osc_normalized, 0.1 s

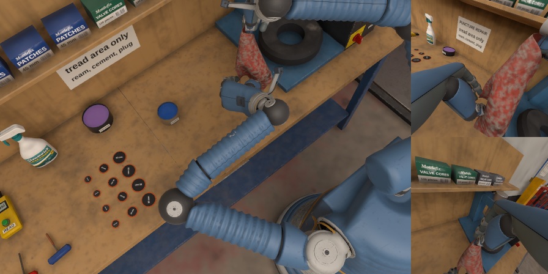R 689 15 1276, 20 11 -97, 64 -77 5, 0, tips 21 65 198, 37 79 199, 7 79 198, -22 81 194. L 643 76 1050, 46 -58 -68, -72 -69 10, 28, tips 27 -46 198, 37 -103 199, 7 -97 199, -22 -100 193. Camera 55 566 2170, 40 -19 -90, -60 -80 -9

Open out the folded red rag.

[0.000, 0.000, 0.000, 0.000, 0.000, 0.000, 1.00, 0.000, 0.000, 0.000, 0.000, 0.000, 0.000, 0.000, 0.000, 0.000, 0.000, 0.000, 0.000, -0.030, 0.045, 0.014, 0.001, -0.022, -0.047, 0.42, 0.000, -0.009, 0.000, 0.001, 0.006, 0.000, 0.002, -0.016, -0.005, 0.001, -0.039, 0.005]
